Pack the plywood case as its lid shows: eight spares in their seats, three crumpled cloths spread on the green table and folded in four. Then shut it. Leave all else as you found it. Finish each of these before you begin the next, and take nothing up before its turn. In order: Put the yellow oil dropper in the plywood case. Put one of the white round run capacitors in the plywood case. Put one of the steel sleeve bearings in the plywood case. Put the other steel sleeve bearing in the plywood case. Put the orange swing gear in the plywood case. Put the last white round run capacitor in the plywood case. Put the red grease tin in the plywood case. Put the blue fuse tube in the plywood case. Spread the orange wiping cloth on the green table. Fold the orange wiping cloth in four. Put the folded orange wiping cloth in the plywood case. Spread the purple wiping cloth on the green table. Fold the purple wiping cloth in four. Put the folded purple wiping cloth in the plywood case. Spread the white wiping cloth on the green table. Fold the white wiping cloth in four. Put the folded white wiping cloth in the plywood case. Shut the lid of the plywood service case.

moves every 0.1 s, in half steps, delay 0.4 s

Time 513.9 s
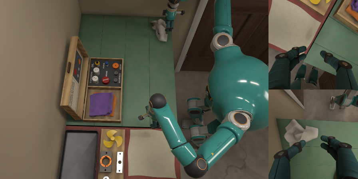C564 R566805509500600500507500400040t500471646i512528647m488528647e637752532 L535800351500600500459500591037t500528646i512474647m488473646e572754287

R502516501500506500500
R503530502500512500500
R508544503500516500500
R509552501499520502500t500501500i500499500m500499500
R510556502499522502500
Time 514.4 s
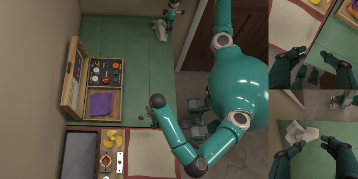C564 R566806509500600500505500400040t500471646i512528647m488528647e637751532 L535800351500600500459500591037t500528646i512474647m488473646e572754287

R510556502497522500500
R509546501498518499500
R504532501500512500500
R502516501499506502500
R502506501
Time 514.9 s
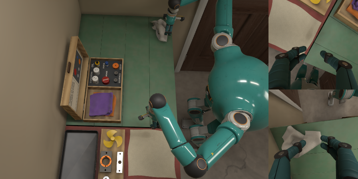C564 R569820509500600499487499401039t500471646i512527647m488527647e639751532 L535800351500600500459500591037t500528646i512474647m488473646e572754287

hold
hold
R498510499500502500500
R498522499t500501500i500499500m500499500
R497532500501502498500
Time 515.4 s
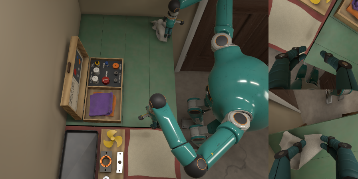C564 R569824510500600498481498402039t500472646i512527647m488527647e639750531 L535800351500600500459500591037t500528646i512474647m488473646e572754287

R497536500500504500500
R499532502500504500500
R499524502
hold
R500504500
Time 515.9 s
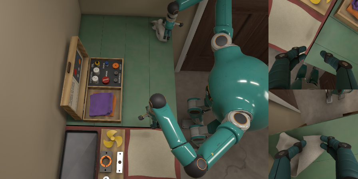C564 R569831509500600498479498402037t500472646i512527647m488527647e637751532 L535800351500600500459500591037t500528646i512474647m488473646e572754287

hold
hold
hold
R500502500
R500504500
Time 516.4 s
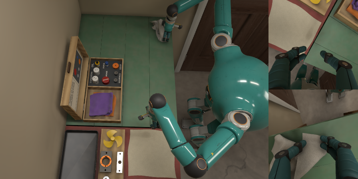C564 R568834510500600498478498402037t500472646i512527647m488527647e636751532 L535800351500600500459500591037t500528646i512474647m488473646e572754287

R500506500
R500506500
R500508500
Rt500502500i500497500m500498500
Rt500506498i500496499m500496499
Rt500512497i500491498m500492498
Rt500515495i500489497m500489497
